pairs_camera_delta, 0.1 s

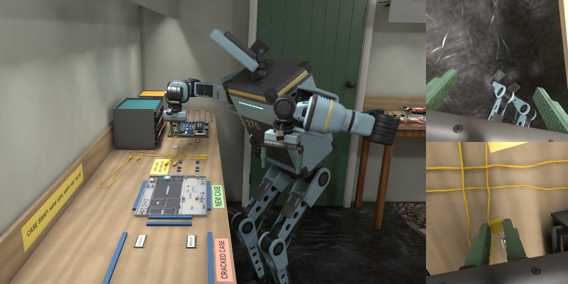R -187 -34 1882, -2 96 27, -100 -1 -1, 20. L 229 85 1279, -1 96 28, -86 -15 48, 110. Base. Camera 591, 1 -96 -28

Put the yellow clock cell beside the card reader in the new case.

R: position x=-4 y=+19 z=-50 rotation rx=-0.1 ry=+0.0 rz=+0.0 grip=-3 | L: position x=+0 y=+1 z=+0 rotation rx=+0.1 ry=+0.0 rz=+0.0 | base forward=+0 left=+0 turn_left=+0.0
